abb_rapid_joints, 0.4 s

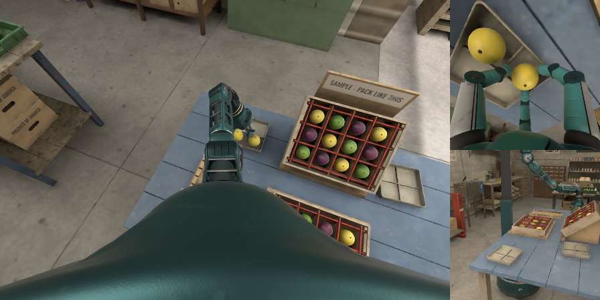R joints -1 40 48 -40 -93 -83, 576 -63 42, 0 0 -100, 12 99 0, 53, tips 0 -34 153, 31 18 152, -30 17 153. Torso joints 773. Base. Camera 94 -1 799, 47 -1 -88, -1 -100 0
MoveAbsJ [-0.9,39.9,47.8,-39.8,-93.5,-82.5], vmax, fine, tool0;
g_MoveTo 53.2;
Set_thumb [0.0,-34.5,152.6];
Set_index [30.6,17.7,152.4];
Set_middle [-30.1,17.4,152.5];
Set_torso [773.1];
Set_base [0.0,0.0,0.0];

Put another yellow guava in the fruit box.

MoveAbsJ [-0.9,39.9,47.7,-39.8,-93.4,-82.5], vmax, fine, tool0;
g_MoveTo 32.7;
Set_thumb [0.0,-24.7,150.5];
Set_index [20.7,11.6,149.7];
Set_middle [-19.6,11.2,149.9];
